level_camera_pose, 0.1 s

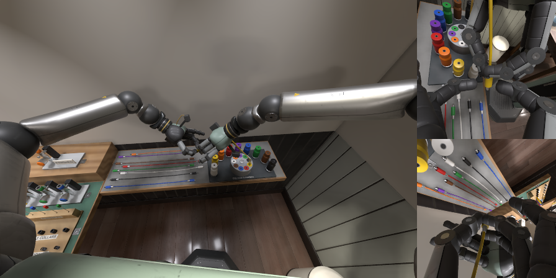R -26 459 371, -68 74 3, -36 -30 -88, 0, tips 0 -13 146, 23 41 147, 0 0 142, -23 -3 135. L -46 464 382, 76 60 -24, -10 -25 -96, 25, tips 0 22 129, 23 -97 134, 0 -20 131, -23 -98 133. Base. Camera 1513, 0 72 69, 100 0 0
R493615343432574503464470412000t500500500i500500500m500500500r500500500 L488616345576560476490475404025t500500500i500500500m500500500r500500500 B500500500

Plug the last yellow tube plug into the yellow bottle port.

R493614343434575503463471411000t500503498m500496498r500494500 L488616345576560476490475404027t500502501i500494495m500498501r500495496
